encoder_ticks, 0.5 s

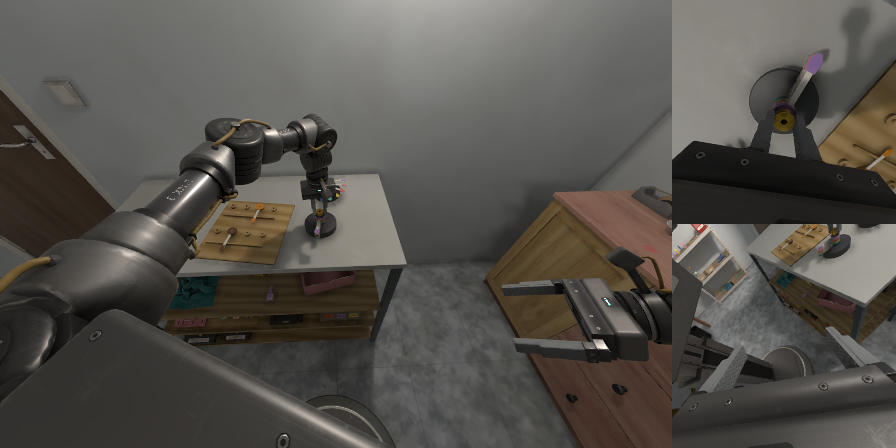R joints 53 65 -39 131 -62 28 -95, 381 -203 247, -6 83 -56, 97 -9 -24, 110. L joints 91 19 -108 48 -77 12 150, 664 297 85, 0 0 -100, -51 86 0, 27. Torso joints 750. Camera 126 29 627, 65 25 -72, 36 -93 0
2647,2785,1608,3537,1341,2364,966,110,3082,2269,822,2589,1168,2188,3758,27,750

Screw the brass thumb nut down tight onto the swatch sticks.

2636,2785,1604,3534,1344,2358,953,110,3099,2265,746,2617,1221,2239,3465,21,757
